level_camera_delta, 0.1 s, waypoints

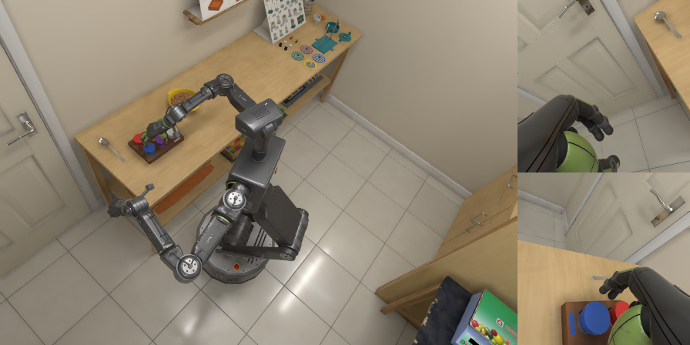R -263 1419 1017, -5 100 0, -96 -5 -26, 75, tips 14 1 124, 24 91 126, 7 91 125, -10 40 62, -21 39 56. L -326 1386 620, 1 100 0, 90 -1 -43, 26, tips 15 -26 125, 24 -67 126, 6 -67 126, -10 -40 66, -21 -39 60. Base. Camera 1551, 15 83 53, 98 -18 0

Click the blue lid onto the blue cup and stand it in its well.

R534462487500500499499t500500500i500500500m500500500r500500503l501500502 L500501500500500500501t500500500i500499500m500499500r500500499l500500499 B500500500
